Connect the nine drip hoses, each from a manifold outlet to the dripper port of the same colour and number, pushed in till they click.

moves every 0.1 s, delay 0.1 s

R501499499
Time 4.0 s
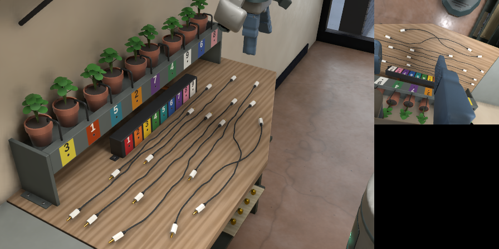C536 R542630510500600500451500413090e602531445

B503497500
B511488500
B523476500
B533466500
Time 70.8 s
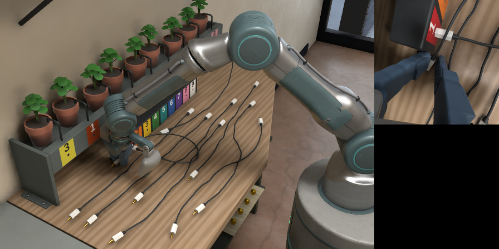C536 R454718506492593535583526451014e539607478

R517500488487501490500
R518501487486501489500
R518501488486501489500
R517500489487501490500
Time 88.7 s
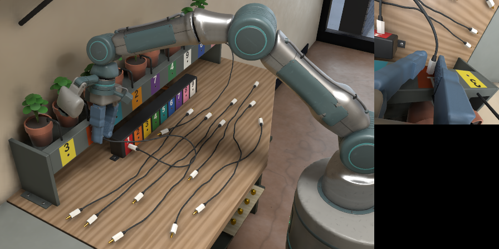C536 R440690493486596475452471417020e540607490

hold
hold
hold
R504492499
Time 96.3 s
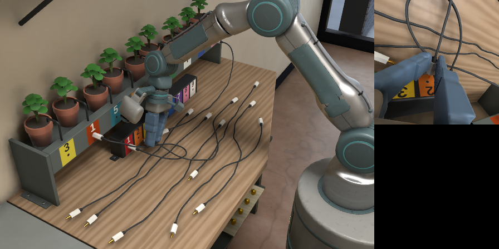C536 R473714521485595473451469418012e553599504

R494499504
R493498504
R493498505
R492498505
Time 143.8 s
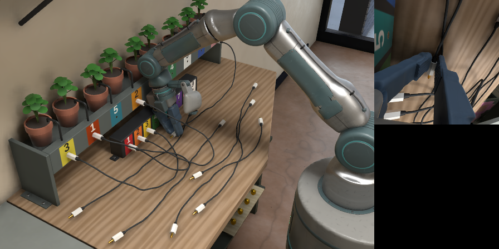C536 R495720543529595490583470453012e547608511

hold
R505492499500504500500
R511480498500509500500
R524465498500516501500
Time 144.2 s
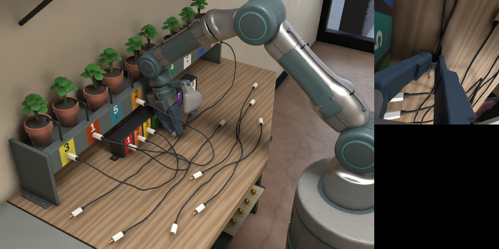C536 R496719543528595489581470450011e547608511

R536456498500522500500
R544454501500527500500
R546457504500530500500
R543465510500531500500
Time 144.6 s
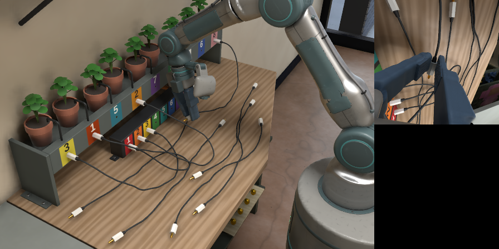C536 R510703543522596481562471427011e561595509

R538473516500532500500
R529484522499532499500
R521492528500531499500
R510503534501531500500
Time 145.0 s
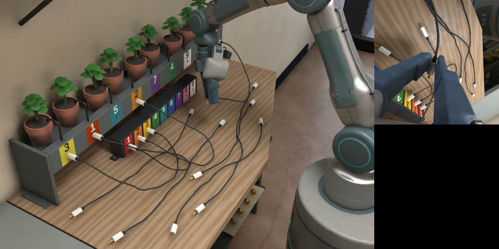C536 R524693550512596473524471408011e576587509

R501511539501531500500
R491522543501531500500
R482529546501530500500
R475534545502529500500
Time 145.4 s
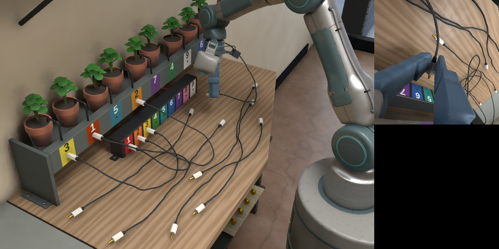C536 R523699567500596471483471406011e577592519

R473535541502526500500
R476530531502519501500
R481522520502513501500
R489510509
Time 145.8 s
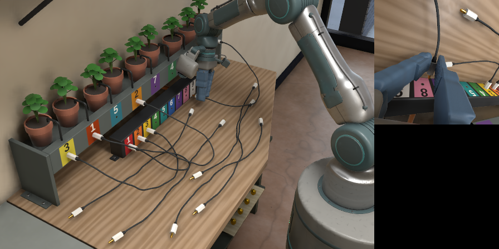C536 R513713582491596473454472416011e570604532

R495502502501502501500
hold
hold
hold
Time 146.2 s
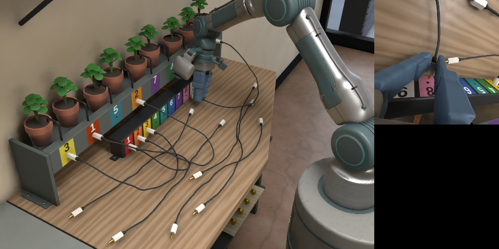C536 R511714584489596474451472418011e569607534

R500499498
hold
R500499497
hold
hold
R500498499
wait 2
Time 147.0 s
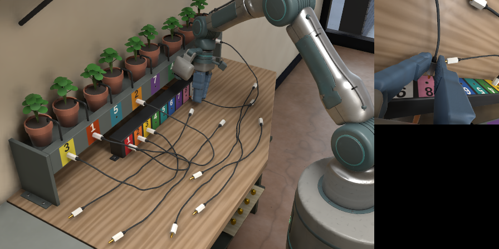C536 R511714583489596474451472418011e569607534

R497500501
R494500503
R493500503
R493499503501501500500
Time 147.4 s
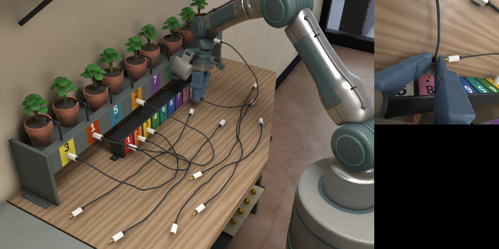C536 R509715584489596474451472418011e568608535

R493499503
R492499504
R492499505500500501500
R489499506
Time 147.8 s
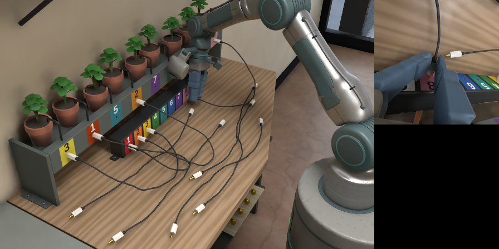C536 R507715586489596474450473418011e566610536

R488498506500502501500
R486498507
R486498507
R488498506500503499500
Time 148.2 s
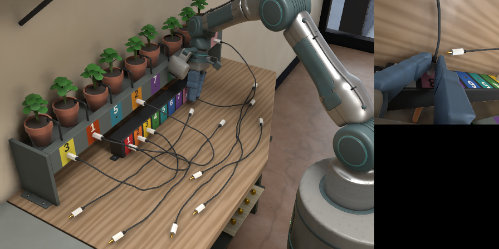C536 R506715587487596476453472416011e566611536

hold
hold
R495498502499503497500
R499498499498503496510
R500498498498503496509
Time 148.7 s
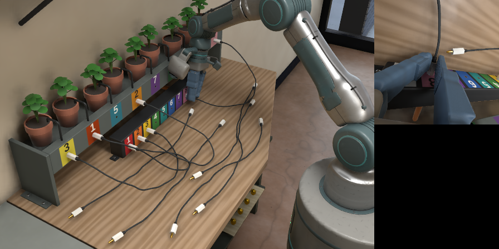C536 R505715587486596476453472416011e566611536

hold
R500499499
hold
hold
R502491498
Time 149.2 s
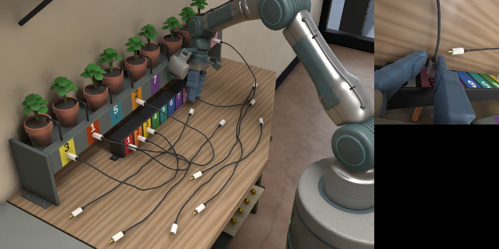C536 R505715587486596476453472416020e566610536

R506484497
R511477494498509497500
R516478490497515498500
R518482484498523500500
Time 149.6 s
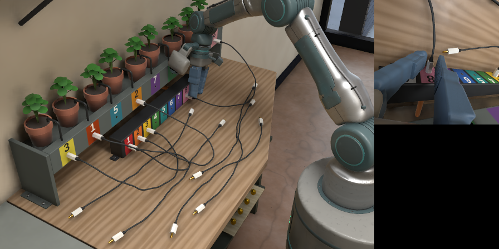C536 R508710585486596475447472420020e568607534

R516487479498528501504
R512492477499531502500
R508495478499532503500
R503498480499532503500
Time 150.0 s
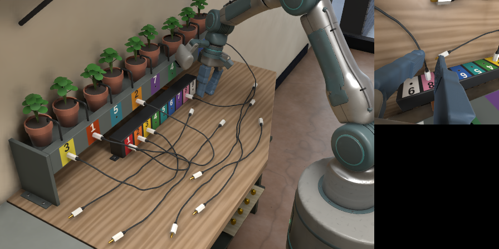C536 R514706578475595481421469447024e577596526

R498499482499532503500
R492502486500531503500
R489504489501531503500
R485507492501531503500
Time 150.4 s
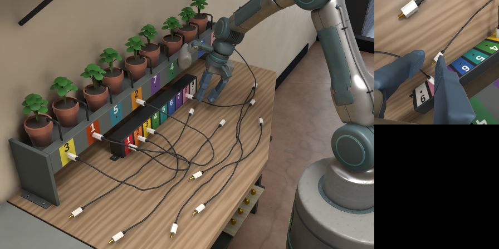C536 R512706572465593493408464486024e581589517

R484509495501529502500
R485511498501522502500
R488512499501515501500
R494508500501508501500
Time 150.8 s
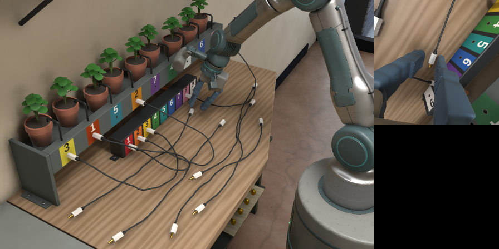C536 R507710570462592506409462517024e579588513

hold
hold
hold
hold
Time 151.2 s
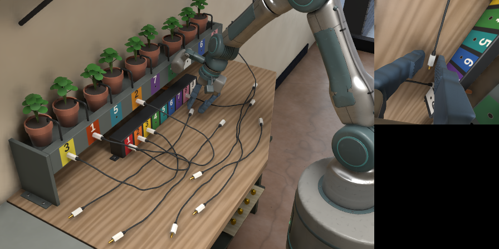C536 R505712570462592510411461523024e578588513

hold
hold
R501498500
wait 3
R497507499500500500494
R493515499
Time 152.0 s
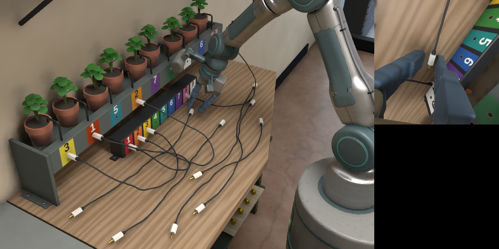C536 R505712571462592510411461523024e578588513

R492518500
R494514500
R497509500
R498506500
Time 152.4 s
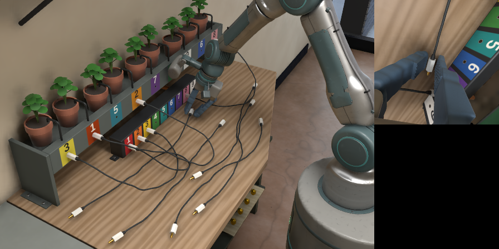C536 R502718571462592509411461523018e574592516

R498504500
R497505500
R497505500500499500482
R497505500500499501500
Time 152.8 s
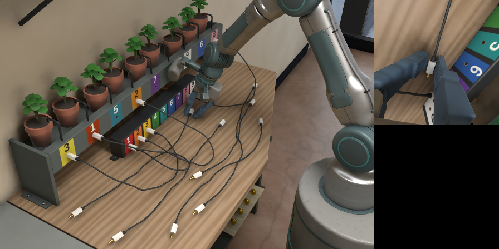C536 R502719571463592510411462523018e573593517

hold
hold
hold
hold
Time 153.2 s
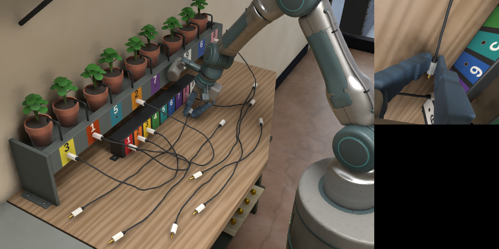C536 R501720571462592510411461523011e572593517

hold
hold
R501493496
R502483491499499500500
R499471481500493499500
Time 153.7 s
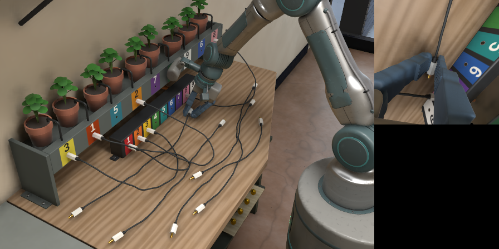C536 R501719570462592509411461523011e573593517

R495468472500485499500
R490475469500476498500
R488484470499471498500
R488491472499469498500
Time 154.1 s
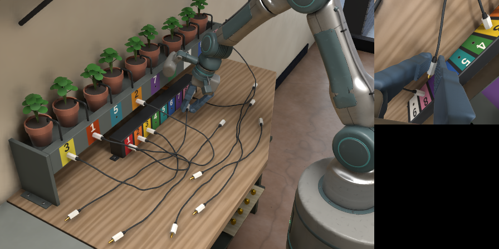C536 R500709562462593503408462506011e576588510

R488494473499469499500
R488497475499469499500
R488501476500469498500
R489504478500469498500
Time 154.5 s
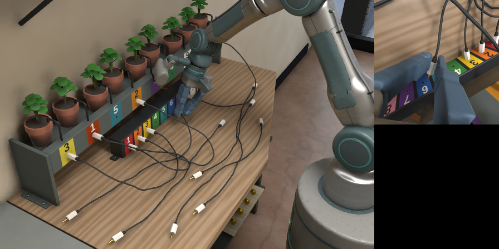C536 R494707550469594485415465461011e573589510

R489507479500469498500
R489509484501470499500
R488512487501472499500
R489512493501479499500
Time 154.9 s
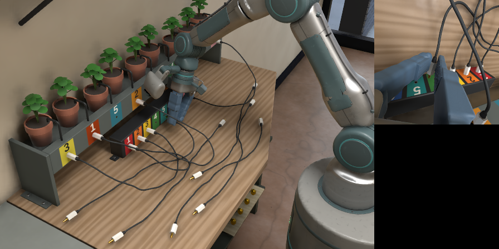C536 R489711543480595476438468429011e565594512

R491511497500486499500
R495506500500493500500
hold
hold
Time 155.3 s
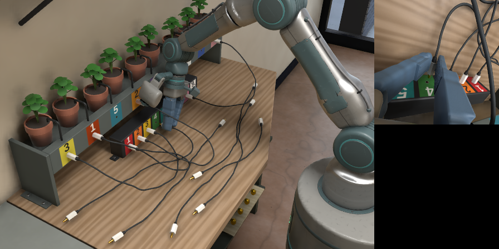C536 R486715542486595473451469418011e559599514

hold
hold
R498499501501499501500
R495499503501498501500
R494499504
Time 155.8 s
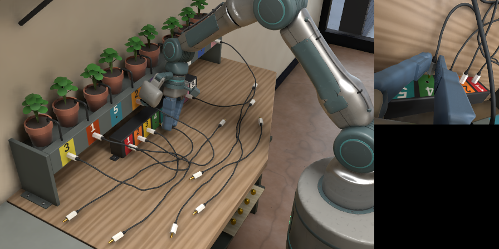C536 R486714542485595473451469418011e559599514

R494500504
R493499504
R492499504
R491498505
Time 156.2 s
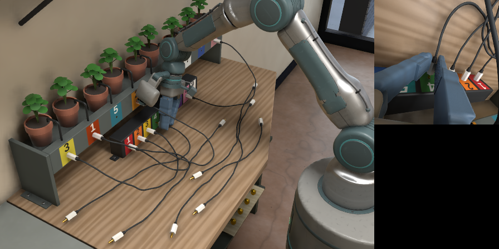C536 R483715544485595473453469417011e557601515

R489499506501501502500
R488499507
R487499508502501503500
R487499508
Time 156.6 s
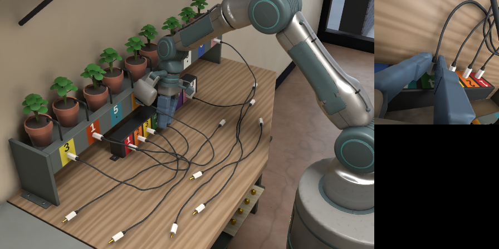C536 R481715544485595473453469418011e556603516

hold
hold
R495499503500501499500
R499499500499501499510
R500499499499501498509
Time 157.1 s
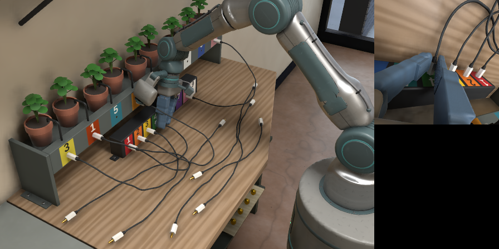C536 R480715545484595474454469417011e556603516

hold
R500499500
hold
hold
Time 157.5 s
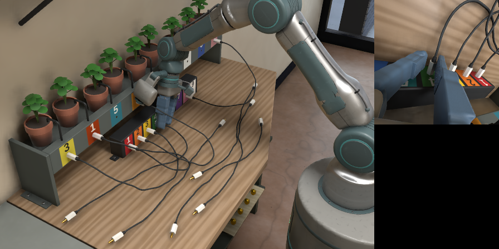C536 R480715545483595473454469417020e556603516

R503491499
R507484499500502498500
R513479499500507498500
R519482500500513499500
R525485501500522499500
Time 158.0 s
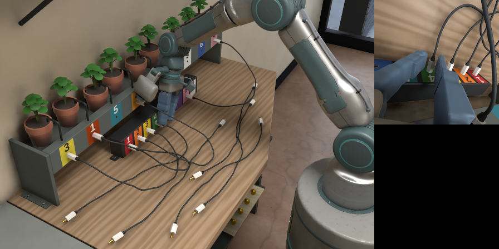C536 R483710545484595474451469418020e559599514

R529488503500527499504
R532491504500530499500
R533494505500531500500
R534496505500531500500
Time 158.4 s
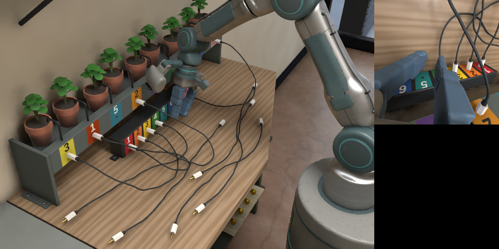C536 R493706546476595481426470440023e570591510

R534497506501531499500
R533498506501531499500
R533500506500531499500
R534501506500531499500
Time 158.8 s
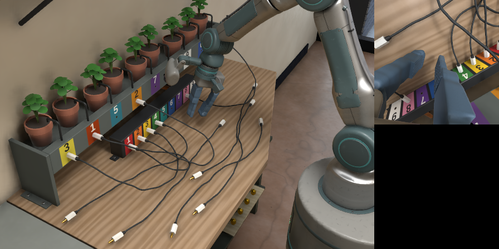C536 R507705549470595493407470477024e581584504

R533502507501531499500
R531503506501531499500
R530504506500530499500
R526507506500530499500
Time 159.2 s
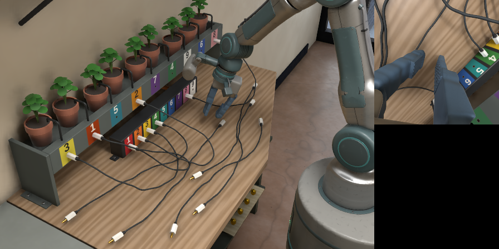C536 R520706552470595506407470519024e588580500

R522509506500528499500
R514511504501522499500
R507510504501515499500
R502507502
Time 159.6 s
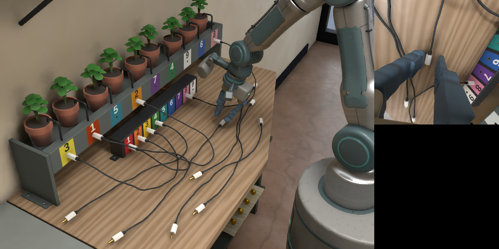C536 R528710554475596516420470552024e590579498

R501502500500503500500
hold
R501499499500500500500
hold
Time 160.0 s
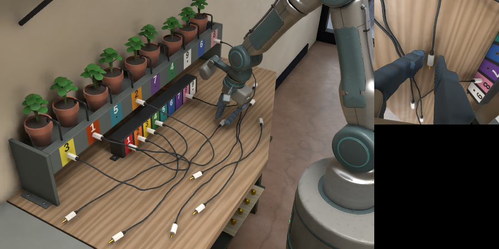C536 R529712555476596518424471558024e589579499

hold
R499507500500493500494
R498514500500487500500
R498517501500488500500
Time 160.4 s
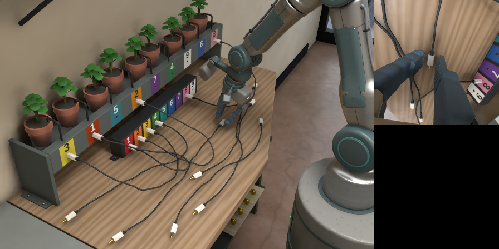C536 R529713555476596517422471555024e588580500

R498513500
R498510500
R498508500
R498505500
